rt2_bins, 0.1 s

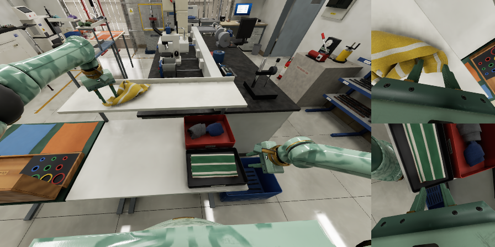R 343 -304 172, 33 24 -91, 94 -5 33, 35. L 621 335 328, 7 -1 -100, -58 82 -5, 47. Base. Head -3 48. Camera 112 -4 687, 67 -3 -74, -5 -100 0

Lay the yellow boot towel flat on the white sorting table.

0 128 128 128 128 128 128 173 129 130 129 131 130 135 157 128 128 128 128 128
